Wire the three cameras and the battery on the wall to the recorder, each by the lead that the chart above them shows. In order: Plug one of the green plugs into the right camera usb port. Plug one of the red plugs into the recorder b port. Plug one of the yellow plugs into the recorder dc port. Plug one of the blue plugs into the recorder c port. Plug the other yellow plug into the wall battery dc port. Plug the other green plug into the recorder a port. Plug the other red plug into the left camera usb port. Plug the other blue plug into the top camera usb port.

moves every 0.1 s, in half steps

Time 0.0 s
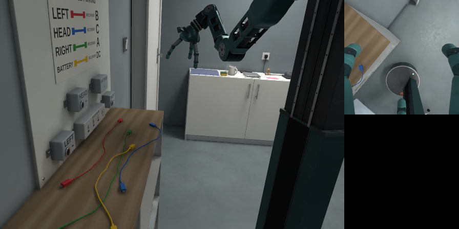C519 R523543575484598513598514513148t500416653i573542653m427542653e565523516

Rt500501500i499499500m501499500
Rt500503500i494497501m506497501
Rt500522506i482489505m518489505
Rt500527507i482489505m518489505
Rt500527506i482489504m518489504
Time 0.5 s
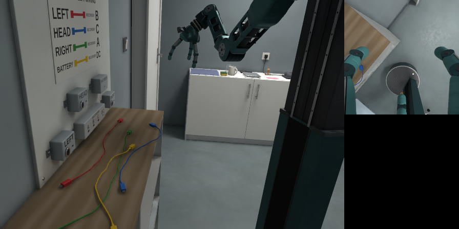C519 R523543575484598513598514513119t500433657i559534656m441534656e565523516

Rt500531501i481489502m519489502
Rt500534496i481489501m519489501
Rt500534492i482489499m518489499
Rt500532488i486492498m514492498
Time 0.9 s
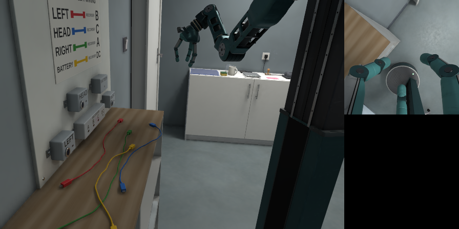C519 R523543575484598513598514513059t500473656i538522658m462522658e565523516

Rt500530484i491495497m509495497
Rt500528481i493496497m507496497
Rt500525479i494497497m506497497
Rt500520481i495497497m505497497
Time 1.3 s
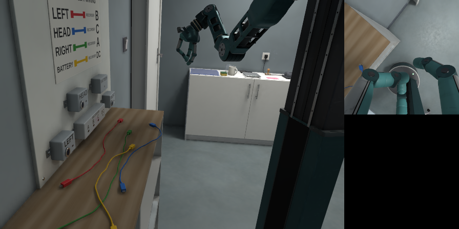C519 R523543575484598513598514513030t500505638i528516655m472516655e565523516

Rt500516483
Rt500514480 B500500496
Rt500508487 B501500485
Rt500504492 B502500469
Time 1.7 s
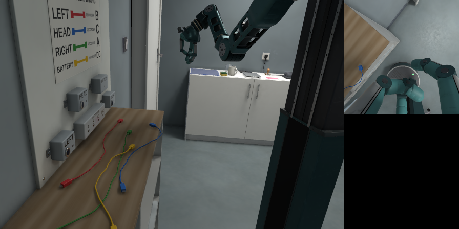C519 R523543576484598513598514513038t500527614i524514653m476514653e566523516

R502500501t500500496 B503500453
R503500503t500500496 B504500440
Rt500500496 B505500431
Rt500500496 B506500426
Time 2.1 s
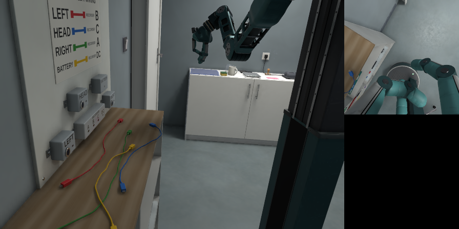C519 R543543587486598516599514497039t500529607i524514653m476514653e574523521

Rt500500496 B506500423
B505500425
Rt500500499 B504500429
B504500438
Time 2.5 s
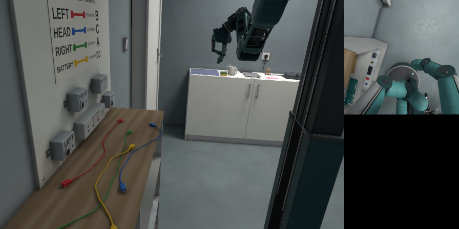C519 R569543597490598518596514476039t500529603i524514653m476514653e586523526

Rt500500501 B504500449
Rt500500502 B503500464
R496500499 B502500479
Rt500501502
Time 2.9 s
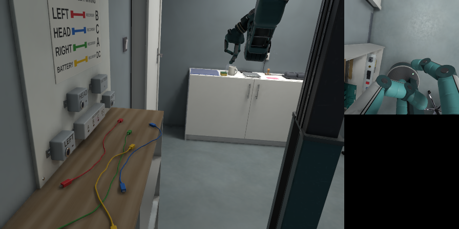C519 R584543600492598519592514465039t500529605i524514653m476514653e593523527

R496500499t500501502
hold
hold
hold
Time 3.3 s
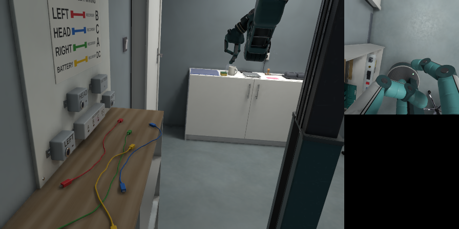C519 R584543599492598519592514465040t500530607i524514653m476514653e593523527

hold
R492502499500498500500
R479506500499496497500
R463510499497492495500
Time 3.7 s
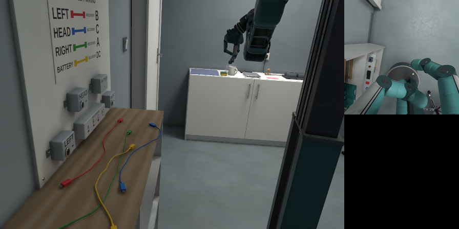C519 R582544599492598519593514466040t500530607i524514653m476514653e592523527

R446514498498488493500
R430518495498484493500
R417522491497482491500
R404526484495478488500
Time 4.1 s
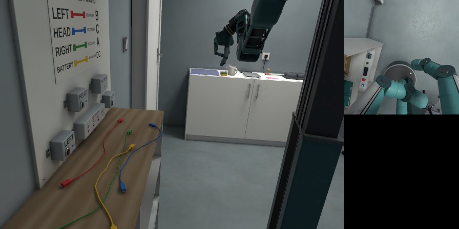C519 R569547598496599516597508476040t500530607i524514653m476514653e584524527

R391530478497474484500
R381532471497472482500
R372534460497468482500
R365536449497466482500
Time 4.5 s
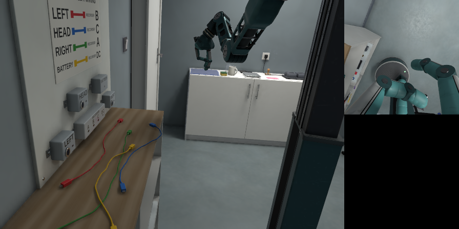C519 R546554592505599514600496495040t500530607i524514653m476514653e569526525

R362536438498462480500
R364536427501460477500
R365536415503460478500
R369534404503458478500
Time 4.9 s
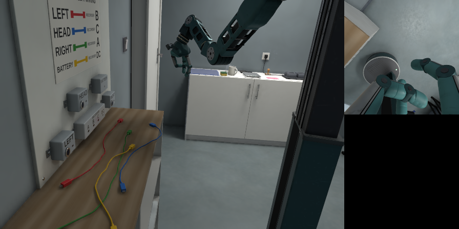C519 R518562578516597517595480522040t500530607i524514653m476514653e552528517

R376532396505456477500
R384532388507456477500
R393530382509456478500
R404526378509456478500
